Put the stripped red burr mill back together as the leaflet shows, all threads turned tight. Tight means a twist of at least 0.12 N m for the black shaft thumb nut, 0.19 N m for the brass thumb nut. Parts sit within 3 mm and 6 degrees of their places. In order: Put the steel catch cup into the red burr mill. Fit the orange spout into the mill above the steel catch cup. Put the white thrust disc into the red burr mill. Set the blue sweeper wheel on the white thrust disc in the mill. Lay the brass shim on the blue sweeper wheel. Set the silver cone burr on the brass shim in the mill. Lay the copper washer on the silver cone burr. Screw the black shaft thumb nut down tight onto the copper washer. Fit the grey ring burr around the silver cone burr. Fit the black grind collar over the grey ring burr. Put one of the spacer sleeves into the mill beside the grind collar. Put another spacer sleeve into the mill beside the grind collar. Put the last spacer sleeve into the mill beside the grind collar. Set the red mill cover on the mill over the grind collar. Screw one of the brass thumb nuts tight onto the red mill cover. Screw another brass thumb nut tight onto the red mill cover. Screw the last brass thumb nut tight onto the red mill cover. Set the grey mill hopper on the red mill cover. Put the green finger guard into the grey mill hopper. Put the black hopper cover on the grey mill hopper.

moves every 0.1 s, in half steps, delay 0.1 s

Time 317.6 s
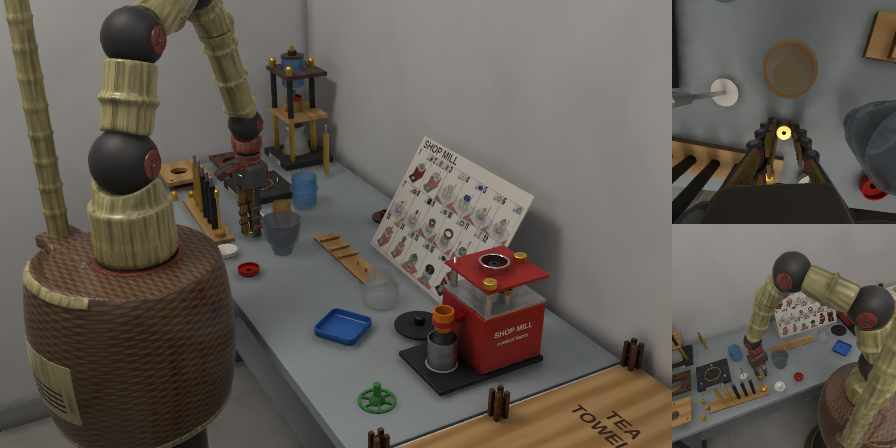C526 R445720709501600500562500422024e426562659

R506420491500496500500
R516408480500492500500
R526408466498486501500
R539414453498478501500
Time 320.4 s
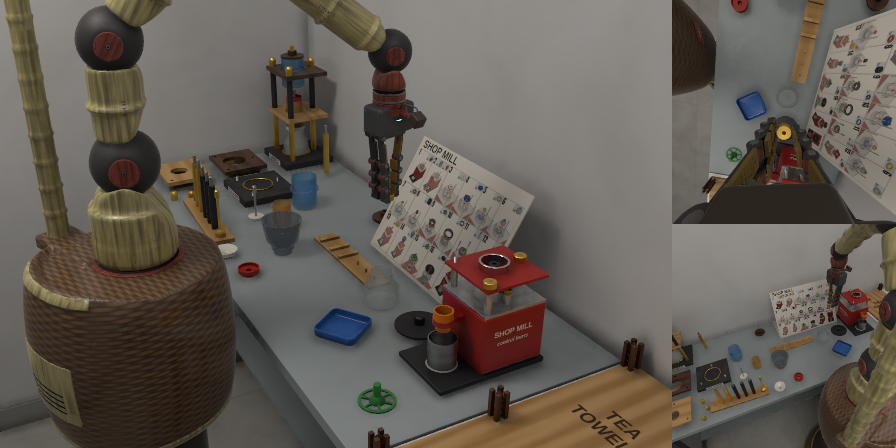C526 R527657613500600501574500568024e439531597

R567496420497462499500
R569502419499464498500
R569508419499466498500
R565520420499472498500
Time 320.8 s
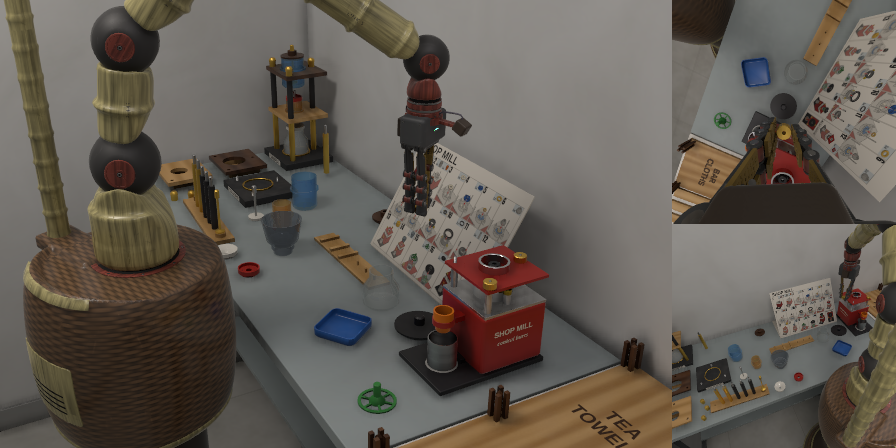C526 R541657596499600501553500585024e449535592

R559530426499476498500
R546540442499484498500
R533544459498490497500
R519538478
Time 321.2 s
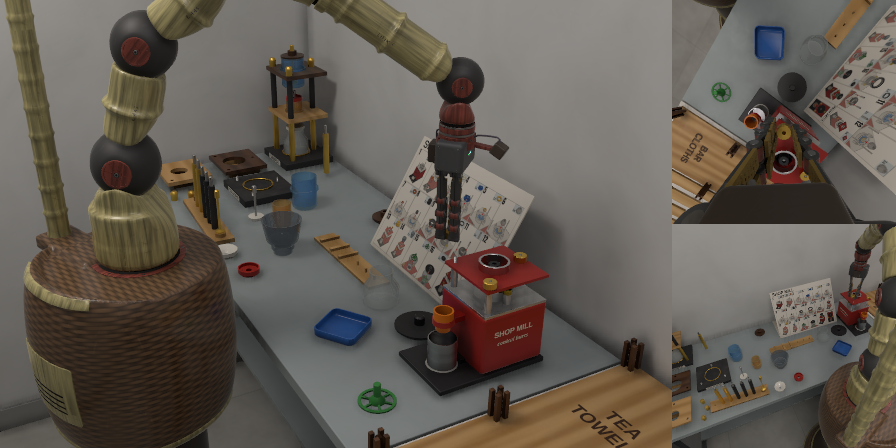C526 R552663583499600501540500591024e462542587

R508524490499498498500
R499510496
hold
hold
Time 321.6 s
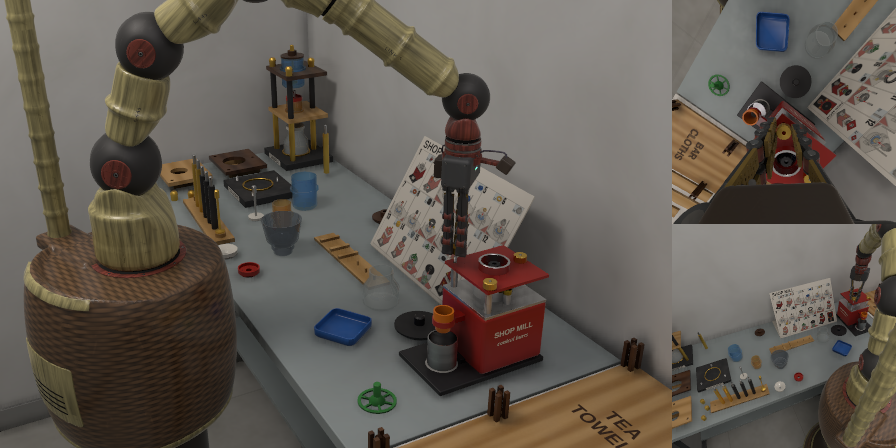C526 R555669580500600500538500592024e466545586

hold
hold
R497496502
R495496503
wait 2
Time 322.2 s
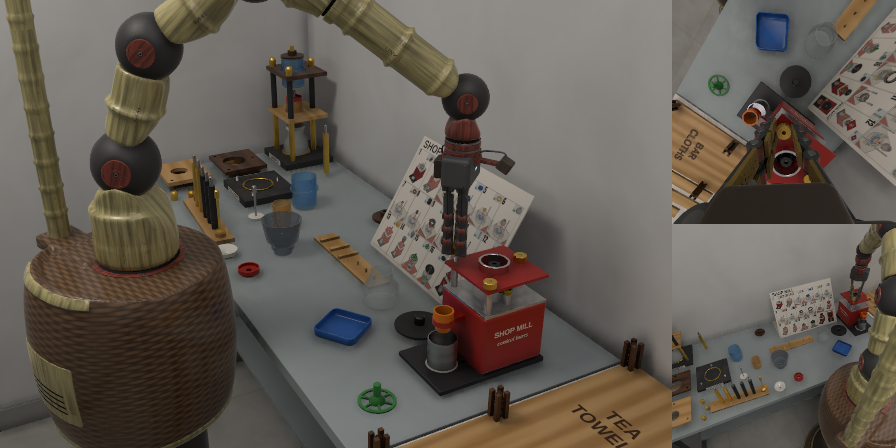C526 R555669580500600500538500592024e466545586

hold
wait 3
R496498501
R494498499
R494500499
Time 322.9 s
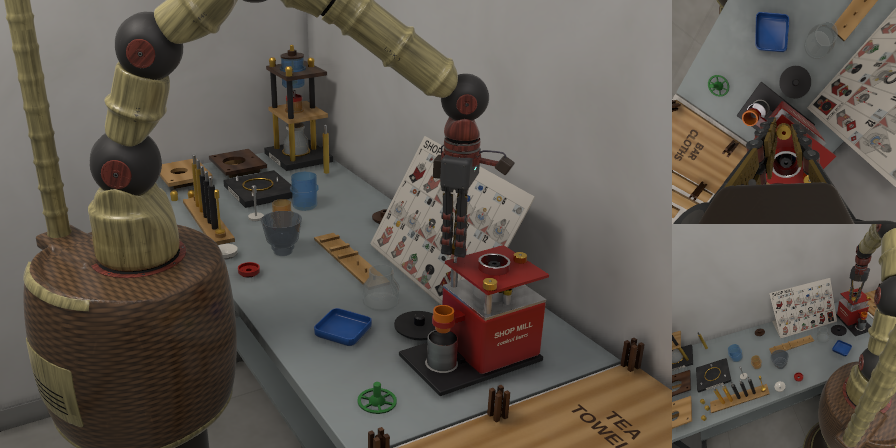C526 R555669580500600500538500592024e466545586

R494504499
R496508501
R497508499
R497506499
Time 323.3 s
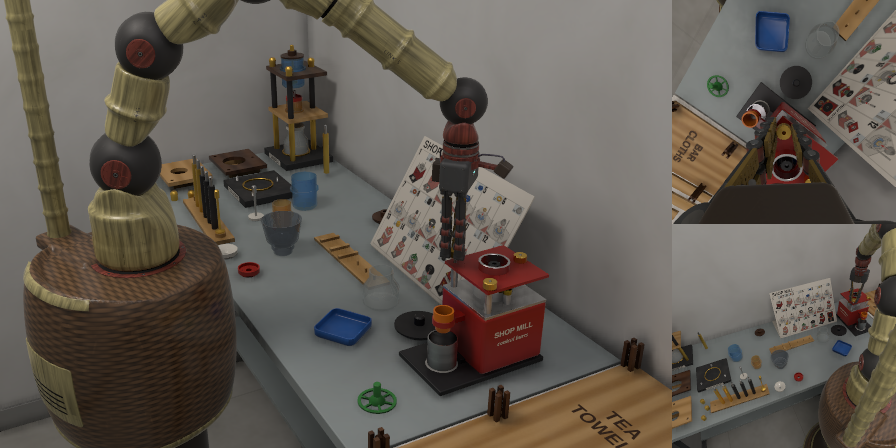C526 R554671580500600500538500592024e466545586

R497506499
R496506501501500497500
R496506501
R497502499
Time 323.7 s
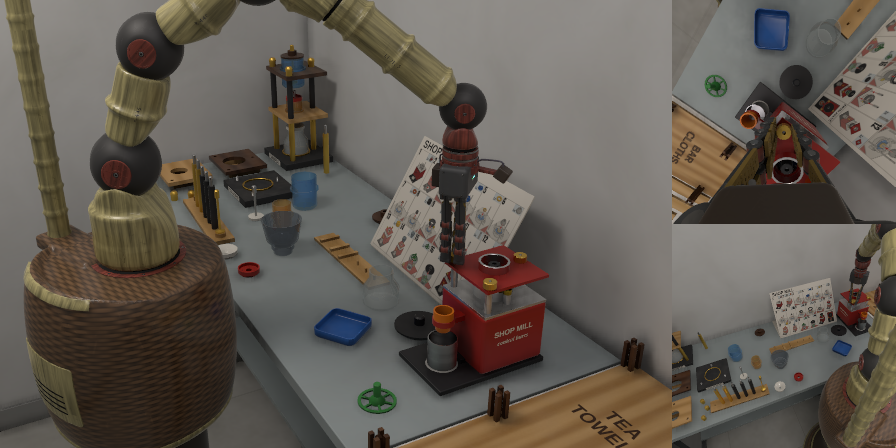C526 R554673580500600500538500592024e467546586

hold
R497496499
hold
hold
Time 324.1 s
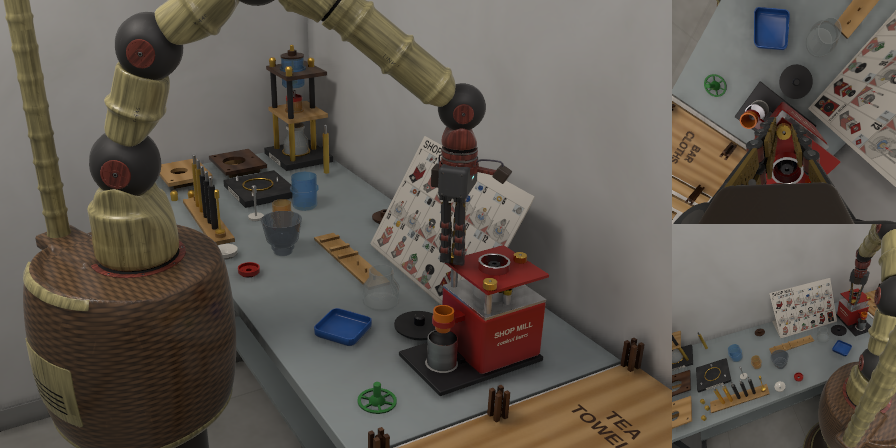C526 R554673580501600500538500592024e467546586

hold
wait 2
R498498501500546500500
R498498501500590500500
R497498499500610500500
